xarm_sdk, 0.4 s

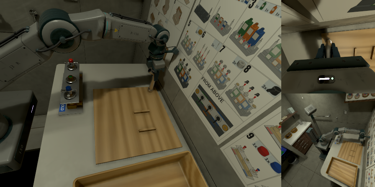R 766 129 998, 20 0 -98, -4 -100 -1, 23. Base. Camera 447 -379 1432, 33 63 -70, 94 -28 19
arm.set_servo_cartesian([765.7, 128.6, 997.8, -179.6, -11.8, -2.6])
arm.set_gripper_position(181)
base.move(0.0, 0.0, 0.0)

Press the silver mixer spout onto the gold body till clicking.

arm.set_servo_cartesian([734.4, 131.0, 1038.1, -179.6, -11.8, -2.6])
arm.set_gripper_position(106)
